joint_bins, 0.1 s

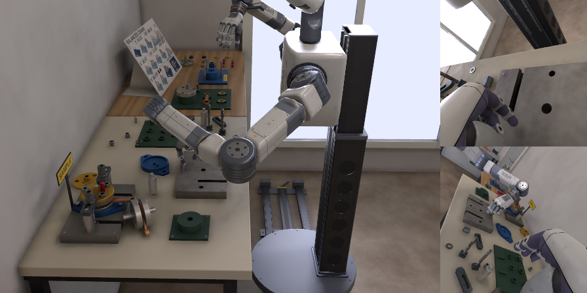R joints 129 105 -95 123 139 -81 -40, 312 -326 280, 11 29 -95, 33 89 31, 96, tips 15 -12 123, 21 106 124, 4 106 125, -13 107 122, -28 104 102. L joints 62 49 -58 98 109 -102 -89, 445 215 61, 4 1 -100, 76 65 4, 17, tips 12 -25 124, 15 -69 125, 7 -43 74, -10 -40 66, -22 -39 60. Torso joints 643. Camera 279 1551 842, 4 -88 -48, -100 -4 -1

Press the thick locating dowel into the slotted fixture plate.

128 129 128 128 128 128 128 255 128 128 128 128 128 128 128 128 128 128 128 128 128 128 128 130 128 129 130 130 127 130 42 128 128 128 128 128 128 128 128 128 128 128 128 128 128 128 128
